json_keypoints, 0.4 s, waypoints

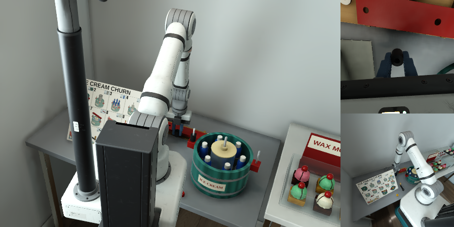R 516 -42 806, 0 0 -100, 0 -100 0, 22. Base. Camera -750 -181 1852, 80 11 -59, 18 -98 6
{"arm": {"points": [515.3, -41.8, 926.4, 515.6, -21.0, 806.4, 515.8, -62.6, 806.4]}, "base": [0.0, 0.0, 0.000]}

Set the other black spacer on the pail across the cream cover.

{"arm": {"points": [506.3, -60.6, 1025.4, 506.3, -42.3, 905.4, 506.5, -78.8, 905.4]}}
